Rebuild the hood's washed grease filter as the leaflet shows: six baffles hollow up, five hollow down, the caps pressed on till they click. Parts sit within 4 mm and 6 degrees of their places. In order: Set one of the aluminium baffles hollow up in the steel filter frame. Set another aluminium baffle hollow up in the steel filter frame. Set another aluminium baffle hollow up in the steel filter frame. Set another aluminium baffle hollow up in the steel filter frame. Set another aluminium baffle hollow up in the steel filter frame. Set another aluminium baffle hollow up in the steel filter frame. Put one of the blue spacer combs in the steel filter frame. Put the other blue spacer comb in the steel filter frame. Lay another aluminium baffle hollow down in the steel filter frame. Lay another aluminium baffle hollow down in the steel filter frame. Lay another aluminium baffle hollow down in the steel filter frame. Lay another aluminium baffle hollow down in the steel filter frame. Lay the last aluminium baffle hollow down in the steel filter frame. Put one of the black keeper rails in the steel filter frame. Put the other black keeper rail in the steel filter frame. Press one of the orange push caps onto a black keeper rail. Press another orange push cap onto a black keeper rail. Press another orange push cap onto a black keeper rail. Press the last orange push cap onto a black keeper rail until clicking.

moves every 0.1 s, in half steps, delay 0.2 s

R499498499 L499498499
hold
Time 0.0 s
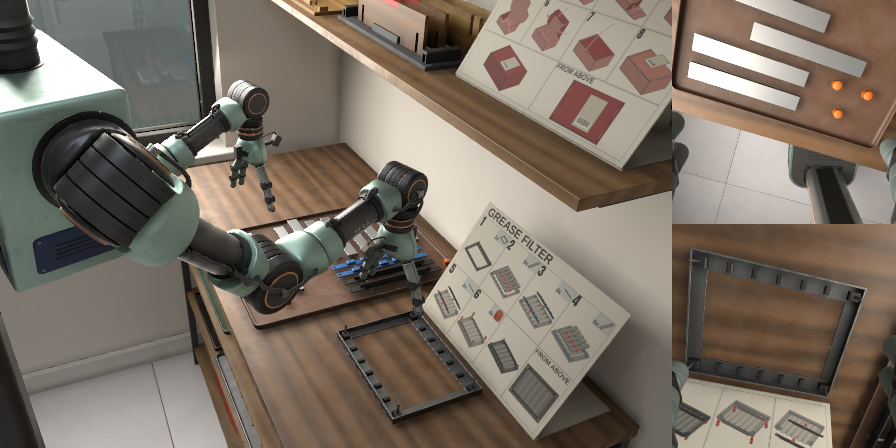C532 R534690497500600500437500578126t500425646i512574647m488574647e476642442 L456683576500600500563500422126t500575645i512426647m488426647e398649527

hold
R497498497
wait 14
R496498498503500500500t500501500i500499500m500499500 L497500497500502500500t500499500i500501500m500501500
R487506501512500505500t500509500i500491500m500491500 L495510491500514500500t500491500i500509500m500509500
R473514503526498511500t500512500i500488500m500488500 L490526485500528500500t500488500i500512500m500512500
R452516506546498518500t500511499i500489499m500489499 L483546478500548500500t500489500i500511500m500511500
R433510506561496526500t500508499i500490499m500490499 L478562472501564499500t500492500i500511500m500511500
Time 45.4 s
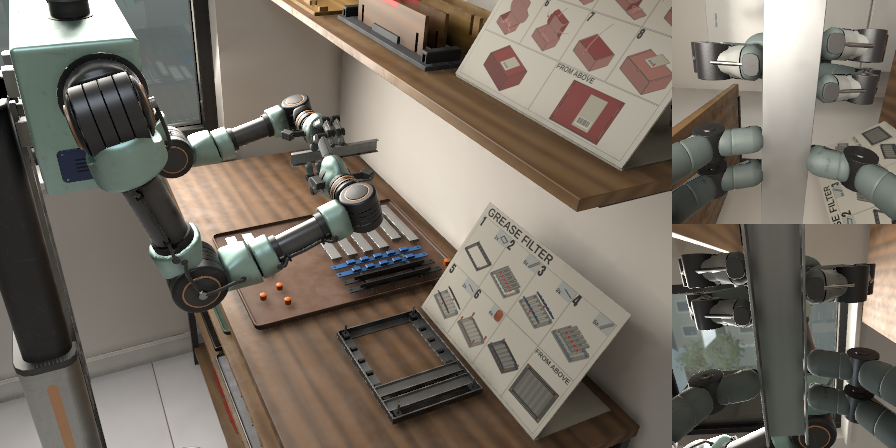C532 R492644549459501591500600499026t500478629i512521631m488521630e445660464 L506643551540500408500600500023t500521629i512481630m488481630e410656573

Rt500507497i500496498m500497498
Rt500509496i500495497m500495497
Rt500507497i500495498
Rt500508498i500493498m500493498
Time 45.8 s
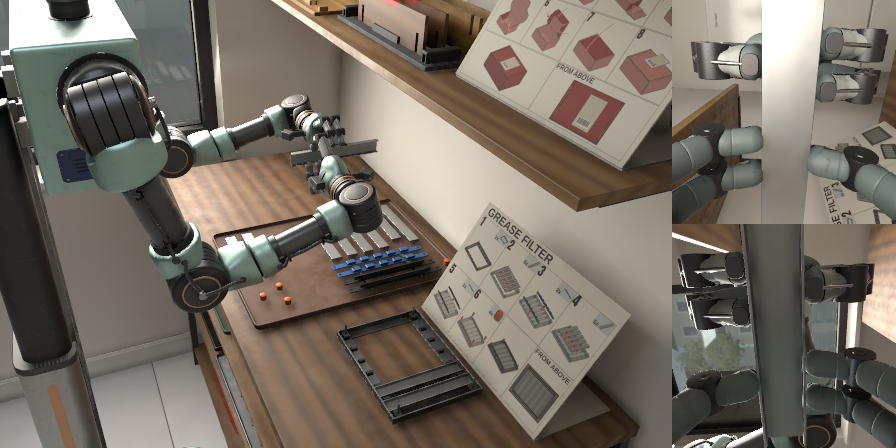C532 R492644549459501591500600499025t500478629i512519630m488519630e445660464 L506643551540500408500600500023t500521629i512481630m488481630e410656573

hold
Rt500507497
Ri500493497
Lt500495498i500504498m500504499
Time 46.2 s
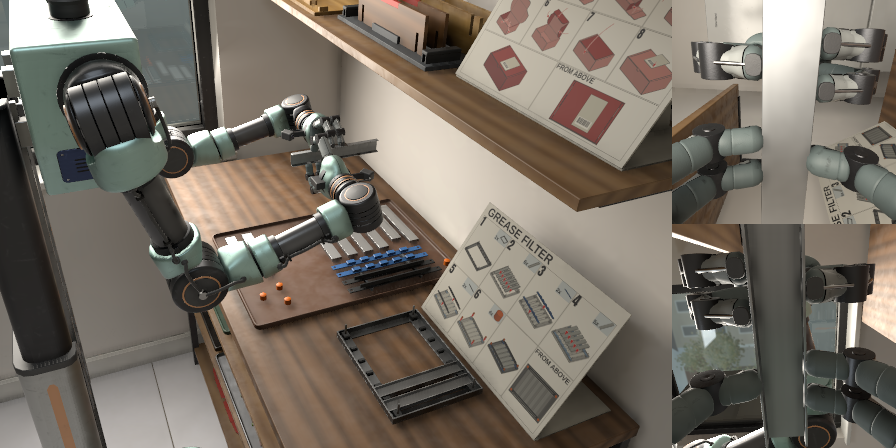C532 R492644549459501591500600499023t500479629i512519630m488519630e445660464 L506643551540500408500600500023t500521629i512481630m488481630e410656573

Lt500498500i500502500m500501500
Lt500501500i500499500m500499500
Lt500502500i500498500m500498500
Lt500503500i500497500m500497500
Lt500503500i500497500m500497500
hold
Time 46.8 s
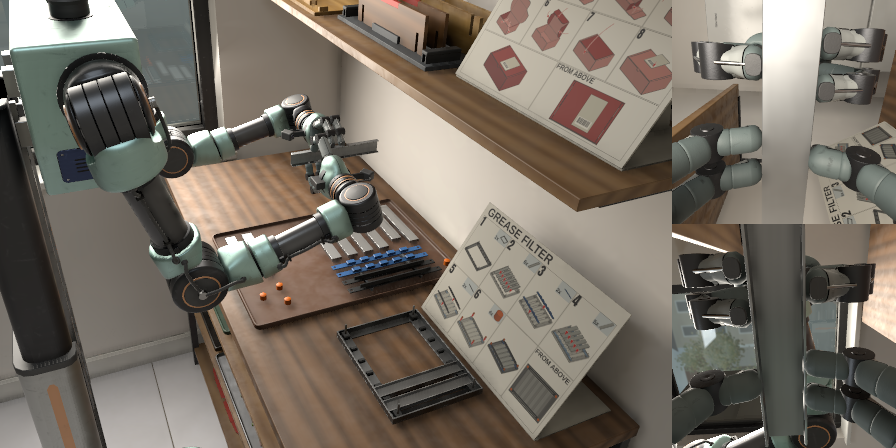C532 R492644549459501591500600499023t500479629i512519630m488519630e445660464 L506643551540500408500600500026t500523630i512480631m488480631e410656573

Li500498500m500498500
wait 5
L497498501
L494498506
R502500494 L488500523
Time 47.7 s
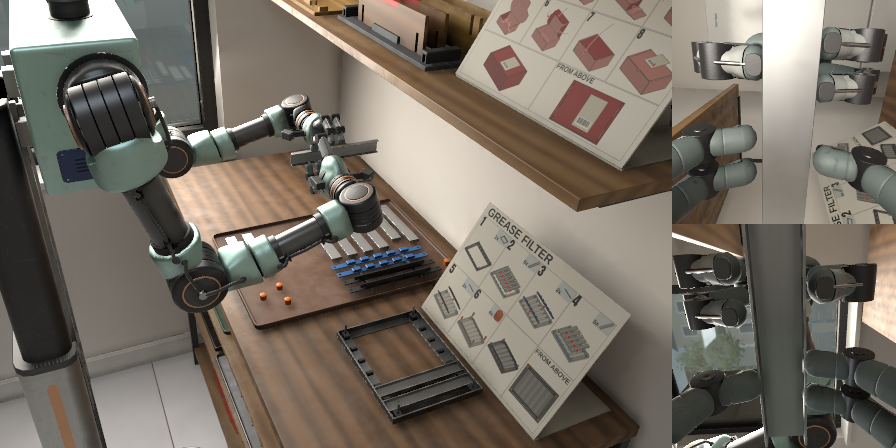C532 R492644549459501591500600499023t500479629i512519630m488519630e445660464 L506643551540500408500600500033t500526630i512476631m488476631e410656573

R507506490496502495500 L479508536502500504500
R526530493484508485500 L478540534509496523500
R548558496468512472500 L478580524518492543500
R569584493453518462500 L475614512523486560500
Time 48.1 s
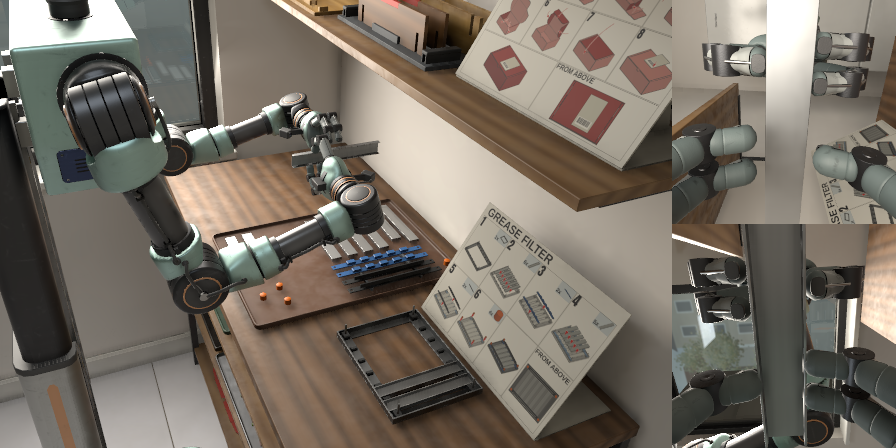C532 R493645548460502591501600498023t500479629i512519630m488519630e445660463 L504644556540501409499600501033t500526630i512476631m488476631e408656577

R585598484443522456500 L471634508528482571500
R589602470438522455500 L462638514530476575500
R587598454438520460500 L456634524530472575500
R580594440439516465500 L448624533532466571500
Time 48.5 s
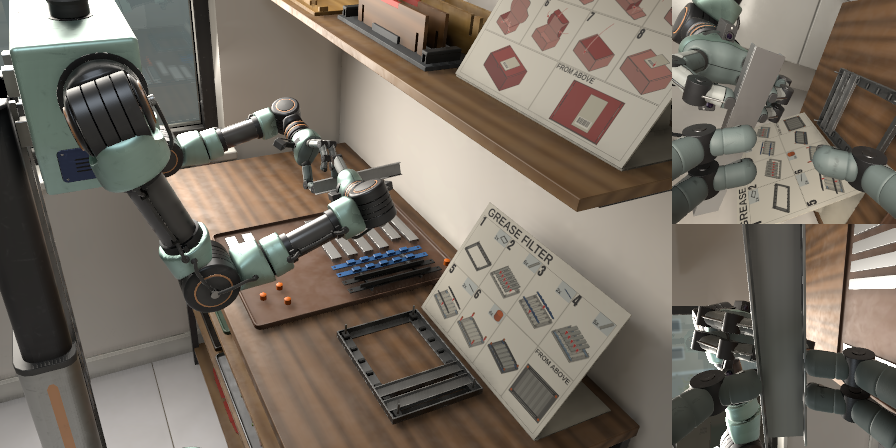C532 R507662546475538589523592467023t500479629i512519630m488519630e451658463 L499667560542532415460590514033t500526630i512476631m488476631e402658577

R571594427438514471500 L439618542534462570500
R561596413437512476500 L431610551536458566500
R552598402437512480500 L424600555540456564500
R538596398438508486500 L420584558540452559500
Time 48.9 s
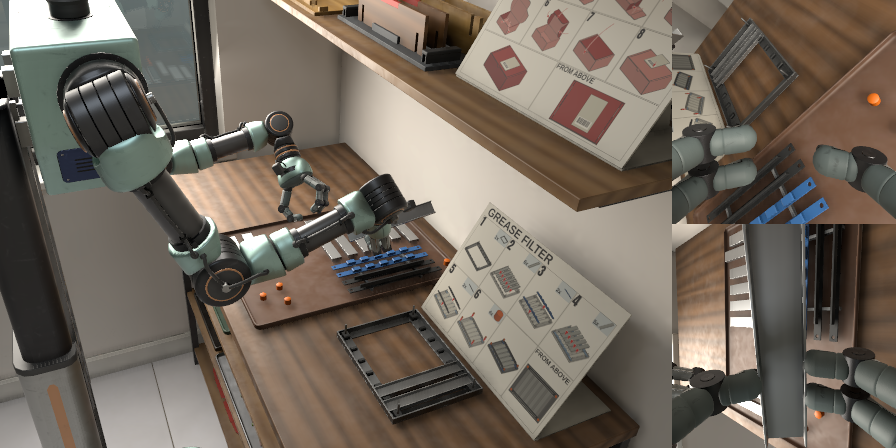C532 R526684534499576565537560429023t500479629i512519630m488519630e455657464 L488695567533569435417554515033t500526630i512476631m488476631e396660572

R524594394436504492500 L415574564542448556500
R512592391437500497500 L410562568546448551500
R500588393438498503500 L411548566546450547500
R493582400445496505500 L426532555538458534500
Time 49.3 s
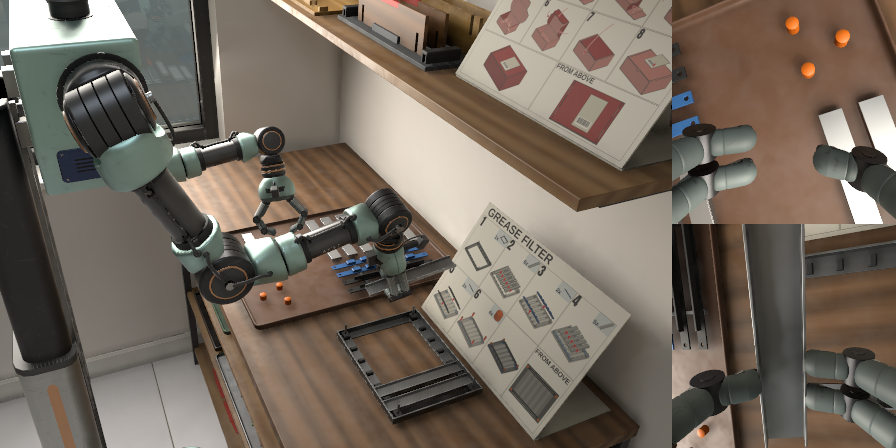C532 R535707508510598519537514408023t500479629i512519630m488519630e457656465 L469717582511595471401507486033t500526630i512476631m488476631e389662566

R489576414453496506500 L449518538528470523500
R490570446469496504500 L472506520516486513500
R495564475484498502500 L490500505
R496548495t500507497m500493496
